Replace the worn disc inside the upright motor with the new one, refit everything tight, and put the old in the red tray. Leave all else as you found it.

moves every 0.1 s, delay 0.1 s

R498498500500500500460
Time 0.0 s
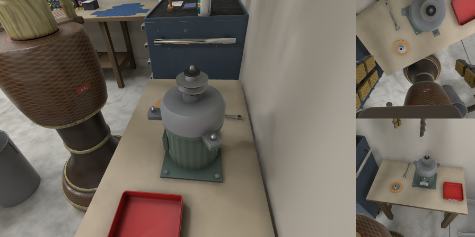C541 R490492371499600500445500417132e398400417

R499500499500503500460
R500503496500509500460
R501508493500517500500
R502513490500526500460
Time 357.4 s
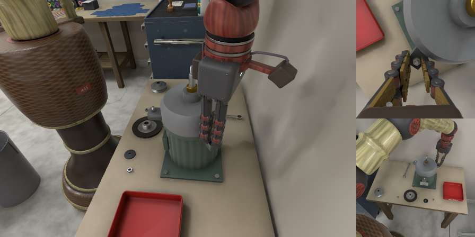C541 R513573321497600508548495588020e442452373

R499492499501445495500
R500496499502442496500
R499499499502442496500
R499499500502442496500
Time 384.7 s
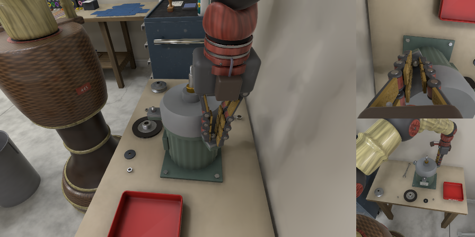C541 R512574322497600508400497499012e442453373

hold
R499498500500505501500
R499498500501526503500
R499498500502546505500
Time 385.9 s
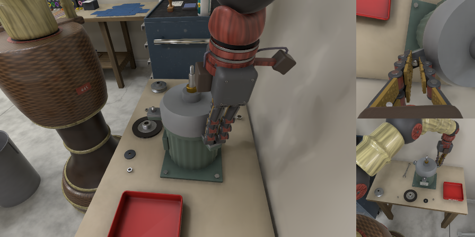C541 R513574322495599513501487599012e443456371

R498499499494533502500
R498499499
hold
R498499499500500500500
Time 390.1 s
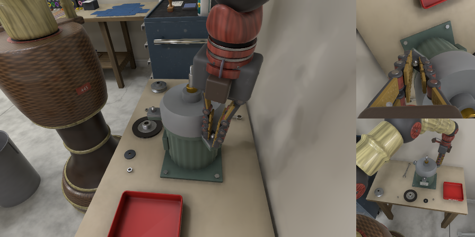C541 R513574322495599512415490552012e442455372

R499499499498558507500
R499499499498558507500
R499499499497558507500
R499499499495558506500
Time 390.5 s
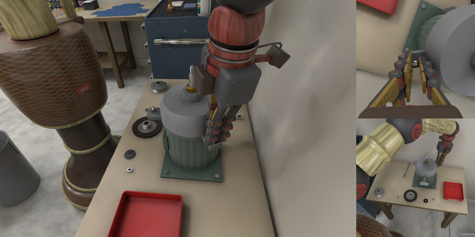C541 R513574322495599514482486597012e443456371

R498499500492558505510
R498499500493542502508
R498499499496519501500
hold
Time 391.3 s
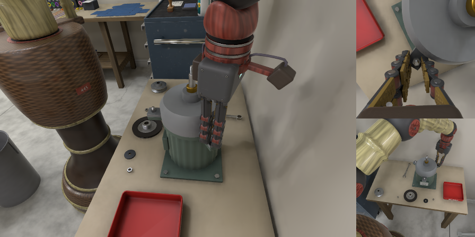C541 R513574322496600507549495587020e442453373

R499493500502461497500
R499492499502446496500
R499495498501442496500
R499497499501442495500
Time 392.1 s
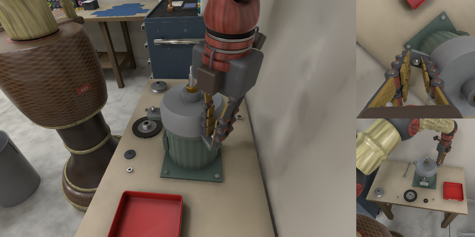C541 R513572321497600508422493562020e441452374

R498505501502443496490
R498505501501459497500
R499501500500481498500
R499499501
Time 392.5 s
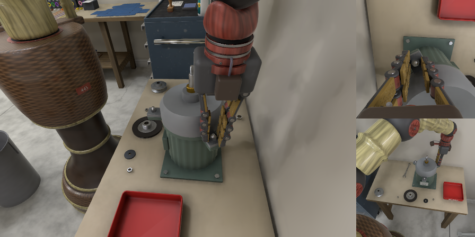C541 R513574322497600507400497500020e442453374

hold
hold
R499499500500500500495
hold
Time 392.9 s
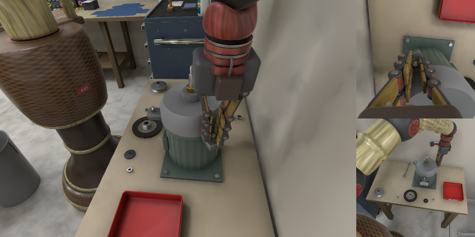C541 R513574322497600507400497499012e442453374

R499498500500501500500
R499498500501517502505
R499498500502539505500
R499498500502554507500
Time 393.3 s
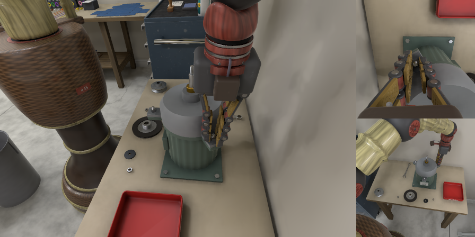C541 R512574322496600509401495514012e442453373

R499499499501558508500
R499499499499558508500
R499499499498558508500
R499499499497558507500
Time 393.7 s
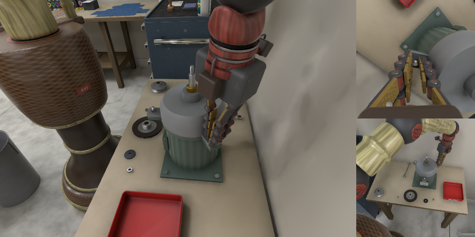C541 R513574322494599513444486582012e443456371

R499499499497558507500
R499499499495558506500
R498499500492558505510
R498499500493542503508
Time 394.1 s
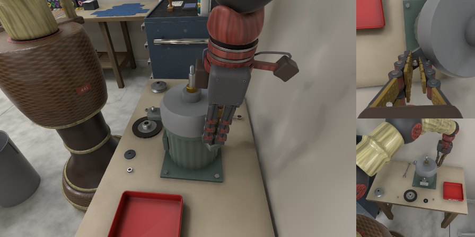C541 R513574322496599512524489597012e443456371

R498499499496519501500
hold
hold
R498496501501483499500
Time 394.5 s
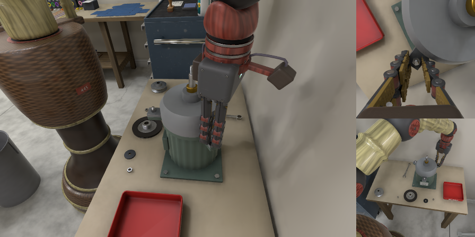C541 R513574321497600508549495587021e442453373

R499493501501461497500
R499492499502446496500
R499495498502442495500
R499498499502442495500
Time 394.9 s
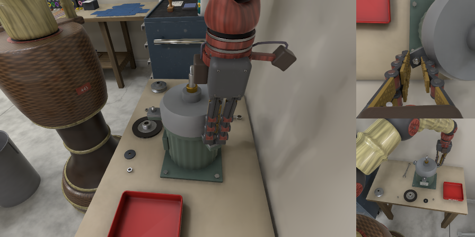C541 R513572321496600508494492600020e442452374

R499498500502442496500
R499498501501442496500
R498498502502443495500
R498501502502443495500
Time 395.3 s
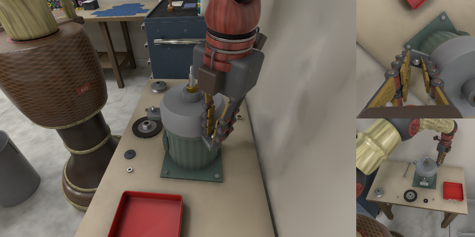C541 R513572321497600507422493562020e442452374

R498504501502443496490
R499505501501458497500
R499502500500481499500
R498499501500496500500
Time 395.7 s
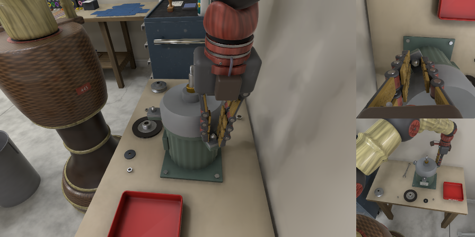C541 R513574322497600508400497500020e442453373

R498499501
hold
hold
R499499500500500499496
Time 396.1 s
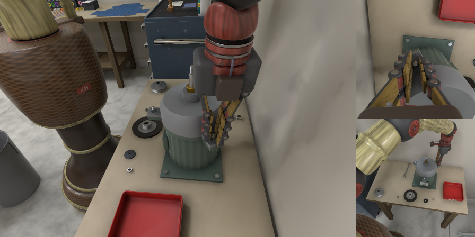C541 R513574322496600508400496499012e442453373

hold
hold
R499499500500501500500
R499499500500517502500
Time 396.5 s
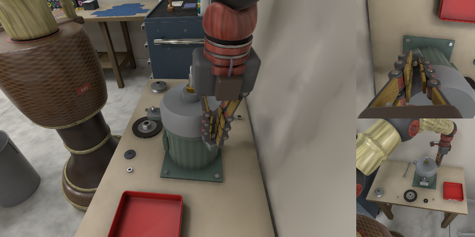C541 R513574322497600508400497499012e442453373

R499498500501539505500
R499498499502553507500
R499499499501558508500
R499499499499558508500
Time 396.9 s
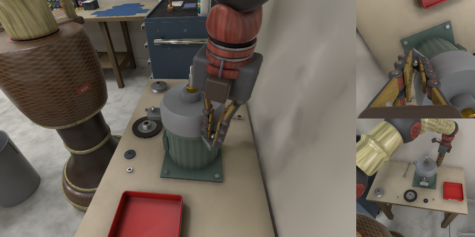C541 R513574322495599512421488560012e442456372

R499499499498558508500
R499499499497558507500
R499499499497558507500
R498499499495558506500
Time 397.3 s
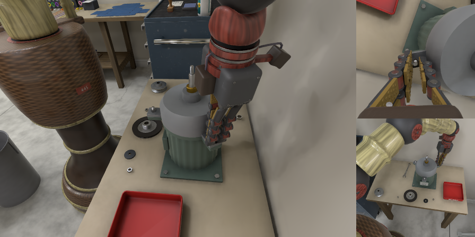C541 R513574322495599513482486597012e443457371

R498499500493558505500
R498499500493542503500
R498499499496519501500
hold
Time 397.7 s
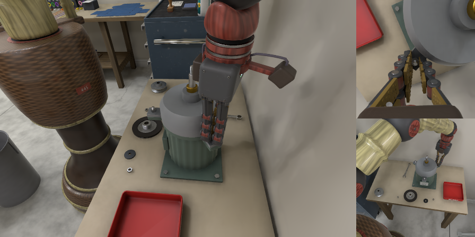C541 R513574322497600508548494588012e442453373

hold
R498498500
hold
hold
hold
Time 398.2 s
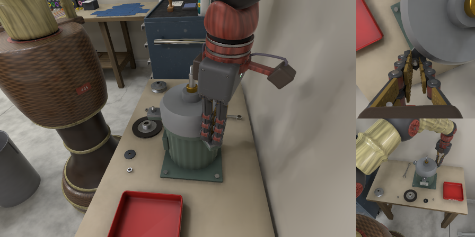C541 R513574322497600508549495587012e442453374

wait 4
R498498500500500500510
R498498500500500500508
hold
hold
hold
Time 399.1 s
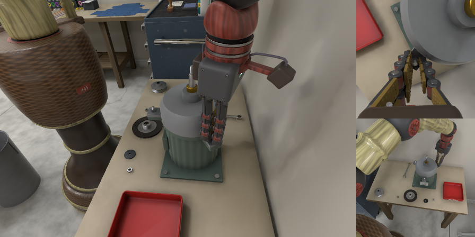C541 R513574322497600508549495587013e442453374

R499498501
R499498501500499500500
R499496500500482499500
R499493498501459497500
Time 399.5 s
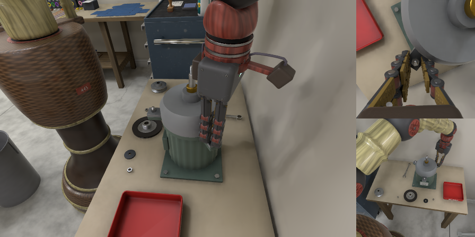C541 R513574322497600508548495587020e442453374

R499493498502446496500
R499496498502443495500
R500498499502442495500
R499498499502442496500
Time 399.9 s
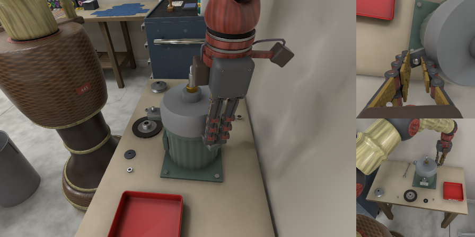C541 R513572321497600508482492598020e441452374

R499498501502442496500
R498499502502442495500
R498501502502442495500
R498505501501444496487
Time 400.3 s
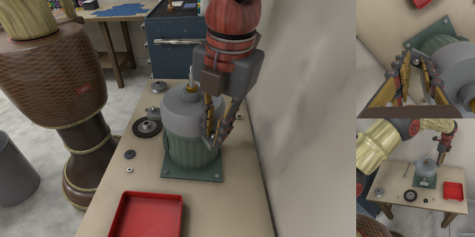C541 R513572321497600508410494543020e441452374

R499505501501461497500
R499502501500483499500
hold
R498500501500500500500
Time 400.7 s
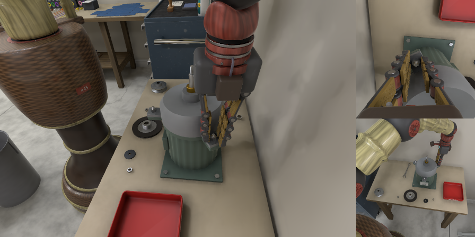C541 R513574322497600507400497499018e442453374

hold
hold
R499499500
hold
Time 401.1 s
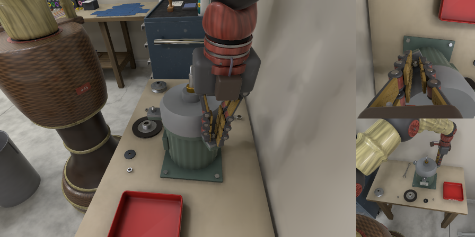C541 R513574322497600507400497498012e442453374

hold
hold
hold
R499499500500508501500
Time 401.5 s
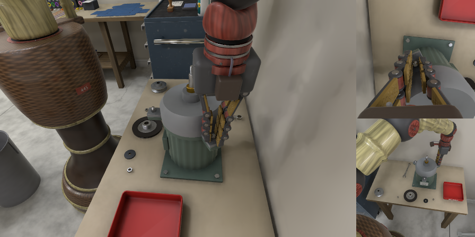C541 R513574322497600507400497498012e442453374

R499499500500516501500
R499499500500520502500
R499499500500520502500
R499499500499520502500
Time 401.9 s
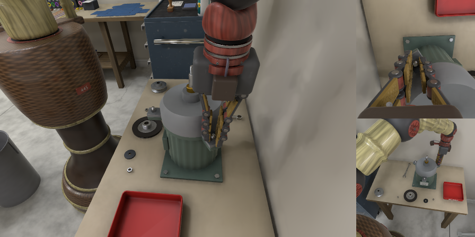C541 R513574322497600508401496515011e442453373

R499499500499520502500
R499499500499520502500
R499499500499520501500
R499499500499520501500
